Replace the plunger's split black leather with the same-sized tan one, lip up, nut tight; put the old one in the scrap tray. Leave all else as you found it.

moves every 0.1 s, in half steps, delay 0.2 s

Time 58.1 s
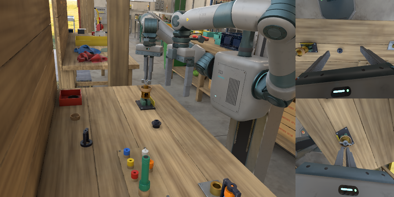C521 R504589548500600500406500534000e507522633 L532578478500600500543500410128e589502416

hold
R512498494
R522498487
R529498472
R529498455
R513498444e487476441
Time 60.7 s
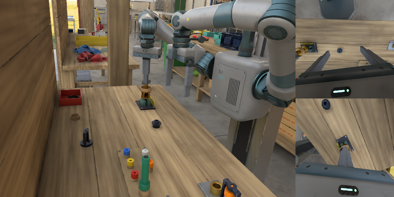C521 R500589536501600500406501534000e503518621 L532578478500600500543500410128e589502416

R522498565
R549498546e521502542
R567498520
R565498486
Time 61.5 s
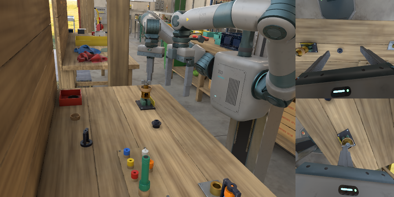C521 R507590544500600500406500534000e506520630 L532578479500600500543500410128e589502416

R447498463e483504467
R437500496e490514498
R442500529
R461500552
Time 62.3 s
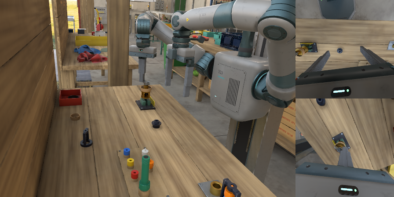C521 R496590543501600500406501534000e504521627 L532578478500600500543500410128e589502415

R569498487e504476482
R555500459e494468454
R531498437e487468433
R497498436e481480432
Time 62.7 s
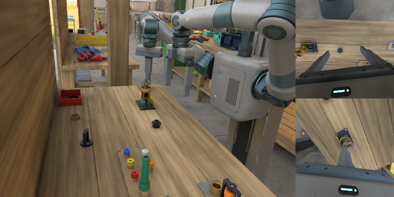C521 R505590546500600500406500534000e506521632 L532578479500600500543500410128e589502415

R466498443e480494444
R446500467
R435500497
R444500528
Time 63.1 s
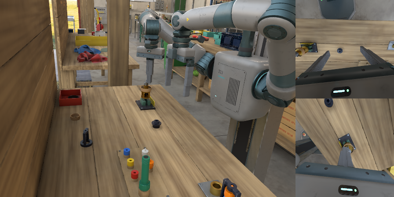C521 R504590537500600500406500534000e504517622 L532578478500600500543500410128e589502416

R461500554
R485500562
R509498558
R517490541
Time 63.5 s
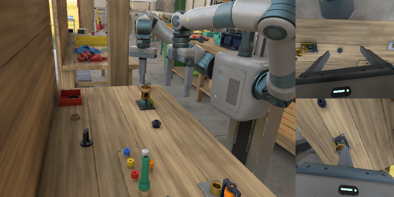C521 R496590541501600500406501534000e503520624 L532578478500600500543500410128e589502415

R513480522
R516474493e506482491
R528478468502500500540e500470465
R532486460e497470458
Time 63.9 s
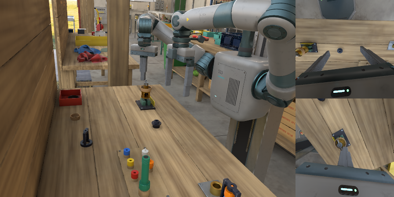C521 R498589547500600499406500534000e505523632 L532578478500600500543500410128e589502415

R525492471
R514496485
hold
hold
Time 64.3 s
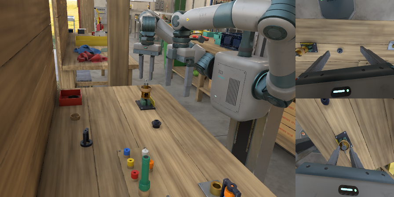C521 R501587542500600501406500534040e505519627 L532578478500600500543500410128e589502416

hold
R502500499
R502512499
R504524501
R504534501
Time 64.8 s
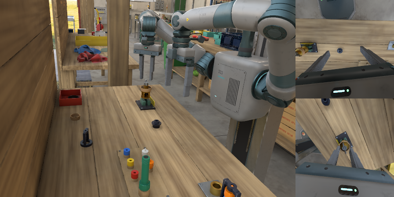C521 R502587542500600500406500534040e505518626 L532578478500600500543500410128e589502416

R504538501
R502528500
hold
hold
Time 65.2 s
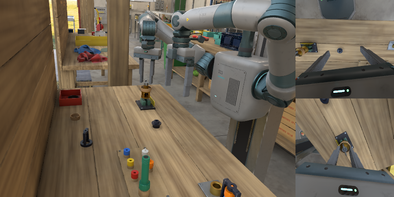C521 R502592542500600500406500534040e504520626 L532578478500600500543500410128e589502416

hold
hold
R502498499500500500469
hold
hold
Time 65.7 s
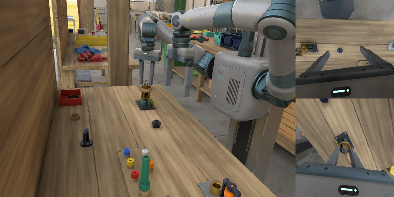C521 R502593542500600500406500534040e503521626 L532578478500600500543500410128e589502416

hold
R502498499500512500500
R502498500500534500500
R502498500500554502500e509484498
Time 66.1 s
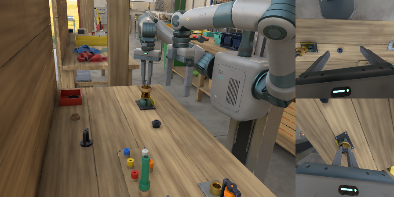C521 R502593542500600500406500534020e503521626 L532578478500600500543500410128e589502416

R502498500500568502500
R502498499500572502500
R502498499500574500500e514476495
R502498499500574500500
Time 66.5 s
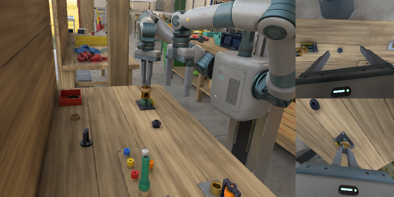C521 R502593542500600500419500559020e504519626 L532578478500600500543500410128e589502416

R502498499500574500500
R502498500500574500500
R502498500500574500500
R502498499500574500500e514476493
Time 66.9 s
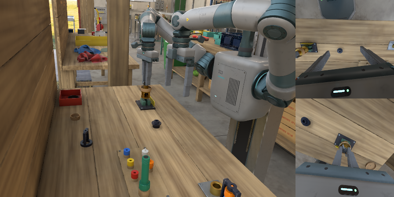C521 R502593542500600500449500586020e507516626 L532578478500600500543500410128e589502416

R502498499500574500500
R502498499500574500500
R502498499500574500500e503492495
R502498499500576500500e499500498
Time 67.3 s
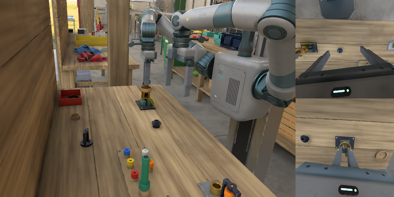C521 R502593542500600500487500599020e509512625 L532578478500600500543500410128e589502416

R502498499500576500500
R502498499500570500500
R502498499500494500500e499502498
hold
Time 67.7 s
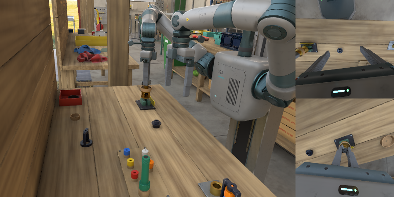C521 R502593542500600500524500597021e510511625 L532578478500600500543500410128e589502416

hold
hold
hold
R502498500500498500520
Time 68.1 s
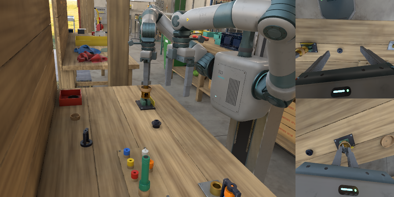C521 R502593542501600500519500598020e510511625 L532578478500600500543500410128e589502416

hold
R502498500
hold
R502496499500500502540
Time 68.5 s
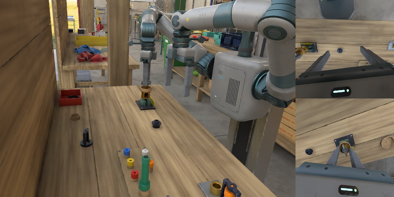C521 R502593542501600500517500599040e510511625 L532578478500600500543500410128e589502416

R502478499500500502540
R502452500500500502540
R495418513500500500540
R487394530500500500540
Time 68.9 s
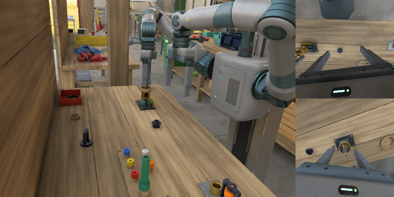C521 R502592542500600500517500599080e510511625 L532578478500600500543500410128e589502416

R472390559
R461404585e519524568
R458426591e511538568
R463448580
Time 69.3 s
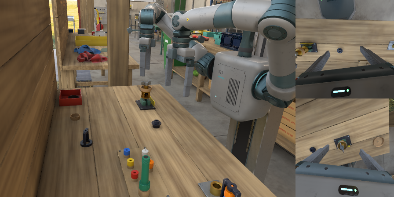C521 R499577547500600500517500599128e514509629 L532578478500600500543500410128e589502416

R475468554
hold
hold
hold
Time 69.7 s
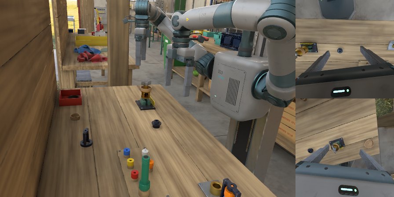C521 R493569559500600499517501599128e516514639 L532578479500600500543500410128e589502415

hold
hold
hold
hold
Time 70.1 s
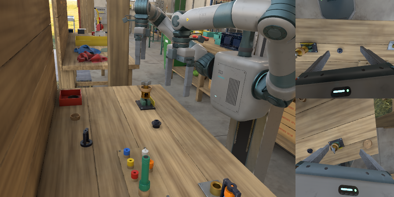C521 R493568560500600500517500598128e516515640 L532578478500600500543500410128e589502415

hold
hold
hold
hold
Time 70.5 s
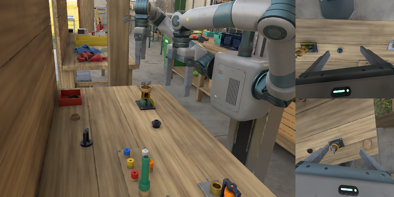C521 R493568560500600500517500598128e516515640 L532578478500600500543500410128e589502416

done
